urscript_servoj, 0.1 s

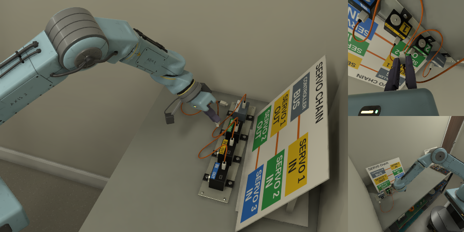R joints 23 57 23 84 -105 59 50, 708 -222 105, 31 -64 -71, 30 77 -56, 12. Torso joints 541. Camera 97 -732 855, 49 54 -69, 74 -68 -1
servoj([0.4002, 0.9882, 0.3944, 1.4637, -1.8282, 1.0237, 0.8662])
rq_move(213)
set_torso([0.541])

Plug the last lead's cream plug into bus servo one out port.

servoj([0.4746, 0.9644, 0.4266, 1.5442, -1.9088, 1.0009, 1.3021])
rq_move(255)
set_torso([0.542])
